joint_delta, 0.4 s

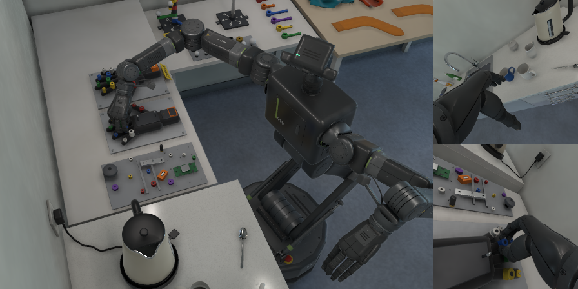R joints 100 71 -103 78 122 -50 -46, 542 -418 901, 7 5 -100, 75 65 8, 10, tips 14 32 124, 24 56 125, 7 57 123, -10 43 56, -22 42 51. L joints 32 106 11 95 106 -90 7, 350 504 1200, 0 0 -100, -100 0 0, 96, tips 15 12 123, 21 -106 124, 4 -106 125, -13 -107 122, -28 -104 102. Torso joints 241. Base. Camera 914 705 2250, -37 -50 -78, -83 55 4

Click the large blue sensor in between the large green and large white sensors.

R510503505505489479514490t504529489i496487495m499488495r500499501l500500500 L505498499500499497499500 B500500500
